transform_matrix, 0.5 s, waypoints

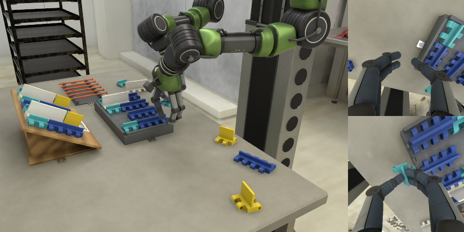R 310 -61 86, 13 9 -99, 92 -37 9, 3, tips 0 -11 144, 12 6 146, -12 12 145. L 400 82 92, 0 -1 -100, 26 -97 1, 22, tips 0 20 145, 12 -19 147, -12 -19 147. Base. Camera 802 807 482, -46 -78 -42, -86 50 1
right matrix: 0.357 0.924 0.134 0.310 0.925 -0.370 0.088 -0.061 0.131 0.092 -0.987 0.086; gripper: 0.003; thumb: 0.000 -0.011 0.144; index: 0.012 0.006 0.146; middle: -0.012 0.012 0.145
left matrix: 0.966 0.257 -0.004 0.400 0.257 -0.966 -0.008 0.082 -0.005 0.007 -1.000 0.092; gripper: 0.022; thumb: 0.000 0.020 0.145; index: 0.012 -0.019 0.147; middle: -0.012 -0.019 0.147
base: 0.000 0.000 0.000

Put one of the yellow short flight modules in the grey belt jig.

right matrix: 0.888 0.459 0.005 0.374 0.459 -0.888 0.001 -0.078 0.005 0.001 -1.000 0.098; gripper: 0.000; thumb: 0.000 -0.006 0.143; index: 0.012 0.000 0.144; middle: -0.012 0.008 0.144
left matrix: 0.635 0.772 -0.004 0.390 0.772 -0.635 0.001 0.242 -0.002 -0.004 -1.000 0.091; thumb: 0.000 0.019 0.145
